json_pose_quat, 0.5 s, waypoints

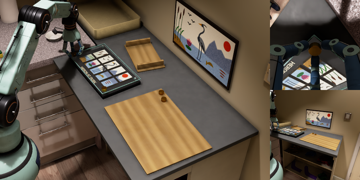R 373 509 52, 0 -1 -100, 92 40 -1, 28, tips 0 -22 146, 19 11 146, -19 11 146. Base. Camera 72 -1130 1171, 28 71 -64, 93 -37 0
{"arm": {"position": [0.373, 0.509, 0.052], "rotation": [0.001, 0.548, 0.837, -0.006], "gripper": 0.028, "thumb": [0.000, -0.022, 0.146], "index": [0.019, 0.011, 0.146], "middle": [-0.019, 0.011, 0.146]}, "base": [0.000, 0.000, 0.000]}

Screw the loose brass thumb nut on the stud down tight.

{"arm": {"position": [0.373, 0.510, 0.052], "rotation": [-0.002, 0.017, 1.000, -0.004], "gripper": 0.029}}
